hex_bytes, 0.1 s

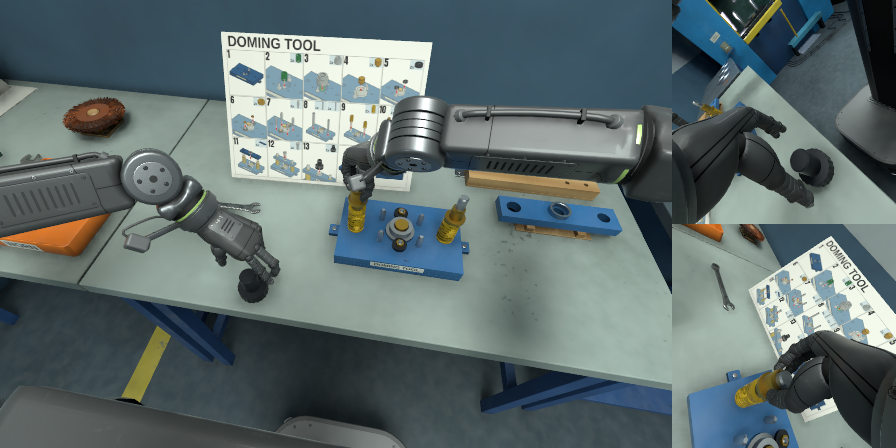R 39 411 380, 0 100 0, -48 0 88, 21, tips 13 21 104, 20 54 106, 5 55 105, -8 36 47, -18 35 43. L -149 470 256, 0 100 0, -96 0 30, 78, tips 12 6 105, 20 -84 106, 6 -84 106, -8 -34 55, -18 -33 50. Base. Head 9 53. Camera 548, 0 80 60, 100 0 0

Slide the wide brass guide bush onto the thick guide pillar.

802801817800800800EB2800800800800800800800800800800800800800800800800800800800800800078800800800800800800800800800800800800800800800800800800800800
